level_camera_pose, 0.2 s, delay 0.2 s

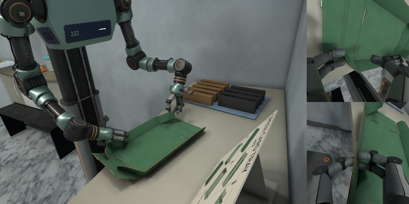R -179 522 730, 67 59 46, 73 -42 -54, 0, tips 0 -10 129, 12 7 131, -12 6 130. L 53 469 847, -30 86 -41, -51 -51 -70, 49, tips 0 34 131, 12 -32 132, -12 -33 132. Base. Camera 547, -4 43 90, 100 9 0
R455630433567559546573458446000t500500500i500500500m500500500 L513617462470586459449449430049t500500500i500500500m500500500 B500500500

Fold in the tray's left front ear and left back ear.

R455630432567559546574458447000t500511492i500489493m500492496 L532616448470586459449450430049i500499500
